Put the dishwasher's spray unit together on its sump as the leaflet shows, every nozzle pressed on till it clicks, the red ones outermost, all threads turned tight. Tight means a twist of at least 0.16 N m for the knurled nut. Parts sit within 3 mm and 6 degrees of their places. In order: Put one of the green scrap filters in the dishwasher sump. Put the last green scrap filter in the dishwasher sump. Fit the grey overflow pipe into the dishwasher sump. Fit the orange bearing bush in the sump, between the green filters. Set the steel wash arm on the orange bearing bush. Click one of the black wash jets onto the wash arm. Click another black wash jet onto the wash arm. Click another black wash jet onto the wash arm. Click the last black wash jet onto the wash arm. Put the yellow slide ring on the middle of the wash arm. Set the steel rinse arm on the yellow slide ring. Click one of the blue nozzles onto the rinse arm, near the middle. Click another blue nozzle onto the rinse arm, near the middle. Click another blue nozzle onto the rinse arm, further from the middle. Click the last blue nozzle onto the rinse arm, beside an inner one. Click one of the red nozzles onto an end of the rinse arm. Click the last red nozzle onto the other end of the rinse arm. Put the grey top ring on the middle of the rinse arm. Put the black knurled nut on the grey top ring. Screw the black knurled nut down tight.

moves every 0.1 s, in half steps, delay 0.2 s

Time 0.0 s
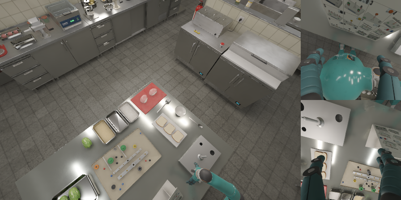C562 R593773236501600500452500412126t500425646i512574647m488574647e651746202 L562770136501600500547500588126t500575645i512426647m488426647e529742076

hold
R502494501 L500494500
R502478499e502472486 L502480499e497496511
R503460497501500502500e505446476 L505462497501500502500e495484515
R503446497e504434474 L505448497e503470511
R505442497e497436474 L505442497e510464509
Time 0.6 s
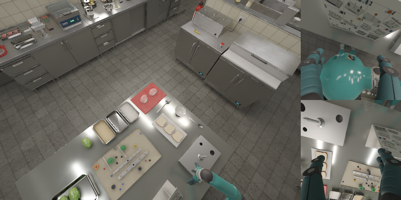C562 R594769236500600500452500412126t500425646i512574647m488574647e651744201 L563766136500600500547500588126t500575645i512426647m488426647e529741077

R504444499502500501500e497438476 L502446499500500500500e512460502
R502456499e501442482 L501456498501500502500e510460495
R501462498499500502500e502446486 L501462498e511460493
R500460500e499450489 L502460501500500500500e515460492
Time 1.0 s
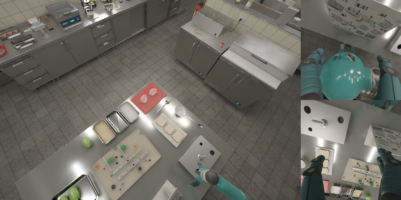C562 R595757235499600501452500412126t500425646i512574647m488574647e651730195 L563754135499600501547500588126t500575645i512426647m488426647e530733079

R498464501500500500500e497456497 L499464502e515462492
R493476502501500498500e496462501 L494474505499500498500e513472491
R490494505499500498500e491474503 L490490505499500498500e509484492
R489508507e488492507 L488506507497500497500
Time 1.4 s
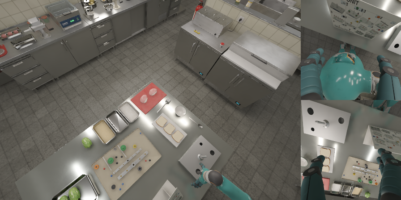C562 R595750235499600500452500412126t500425646i512574647m488574647e651719193 L564747135499600501547500588126t500575645i512426647m488426647e533725077

R494508505499500498500e492502506 L493508504499500498500
hold
hold
hold
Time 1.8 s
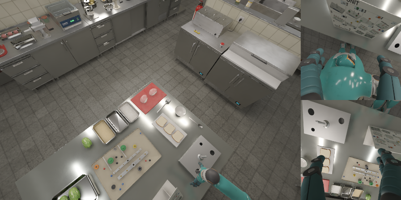C562 R593750236501600499452500412126t500425646i512574647m488574647e648716194 L562747136501600499547500588126t500575645i512426647m488426647e534724077

hold
B499499500
B498497500
B498494500
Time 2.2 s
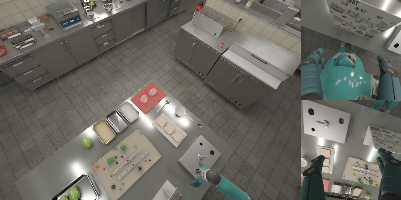C562 R593749236501600499452500412126t500425646i512574647m488574647e649716194 L562746136501600500547500588126t500575645i512426647m488426647e534723076

B497492500
L501498502 B496491500
B495490500
B494488500
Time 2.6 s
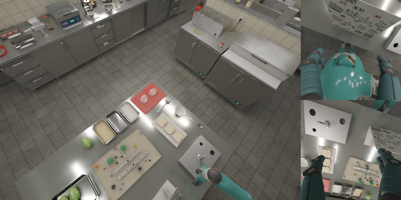C562 R596749238501600500452500412126t500425646i512574647m488574647e651716195 L564746138501600500547500588126t500575645i512426647m488426647e536723078

B493486500
B492484500
B491482500
B490480500
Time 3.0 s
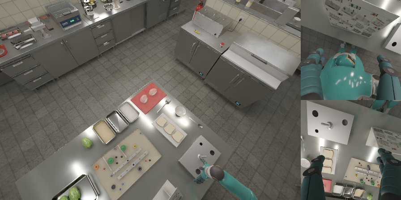C562 R601749241501600500452500412126t500425646i512574647m488574647e655716198 L569746141501600500547500588126t500575645i512426647m488426647e541723081

B490479500
B489478500
B489476500
R500500500 B488474500
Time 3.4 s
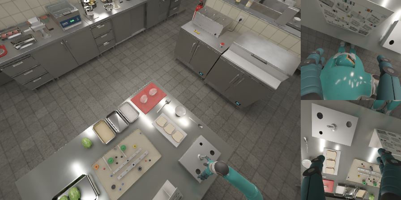C562 R609749247501600500452500412126t500425646i512574647m488574647e663716204 L577746147501600500547500588126t500575645i512426647m488426647e548723087

B487473500
B486472500
B485471500
B485469500
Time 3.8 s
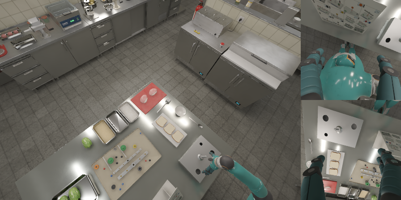C562 R619750254501600499452500412126t500425646i512574647m488574647e673716211 L587746154501600500547500588126t500575645i512426647m488426647e558723094

B485468500
B484467500
B483466500
B483464500
